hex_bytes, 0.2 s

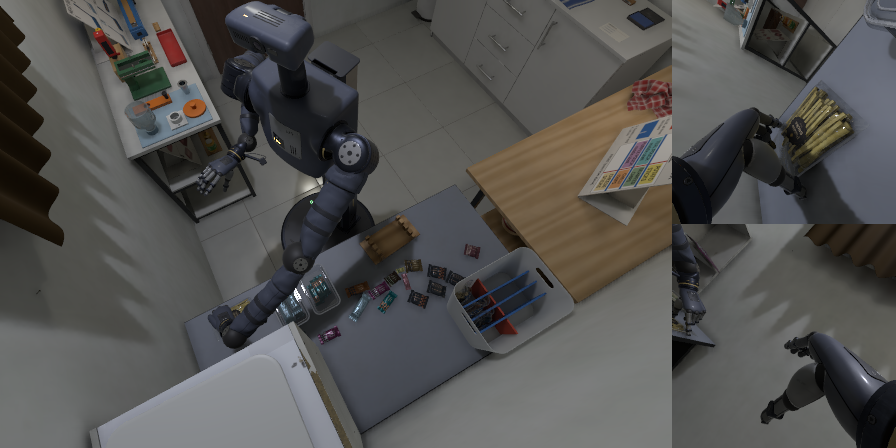R -486 1114 642, -47 62 -63, -29 -78 -55, 96, tips 15 -12 123, 21 106 124, 4 106 125, -13 107 122, -28 104 102. L -434 1260 182, -30 94 -17, 49 0 -87, 70, tips 15 11 123, 15 -104 124, 6 -44 74, -10 -40 66, -21 -39 59. Base. Camera 1274, -3 91 41, 100 3 0

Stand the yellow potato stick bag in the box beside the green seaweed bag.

80080080080080080000080080080080080080080080080080080080080080080080080080080080080071380178180880088B808800800800800800800800800800800800800
